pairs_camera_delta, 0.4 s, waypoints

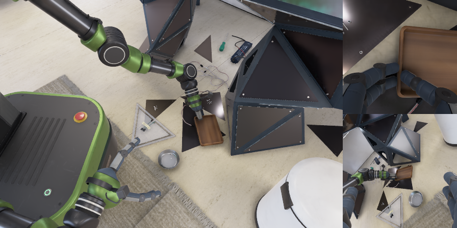R -72 144 592, 68 -24 69, 33 95 0, 126, tips 0 -75 146, 12 74 147, -12 74 147. L 140 10 1087, 32 60 73, 11 74 -66, 1, tips 0 9 143, 12 -9 144, -12 -9 144. Camera 906, -2 -59 -81

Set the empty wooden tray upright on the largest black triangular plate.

R: position x=+0 y=+0 z=+0 rotation rx=+0.1 ry=+0.0 rz=+0.0 | L: position x=+0 y=+1 z=+1 rotation rx=-0.1 ry=-0.1 rz=+0.1 grip=+10 thumb thumb_x=+0 thumb_y=+4 thumb_z=+0 index index_x=+0 index_y=-4 index_z=+0 middle middle_x=+0 middle_y=-4 middle_z=+0
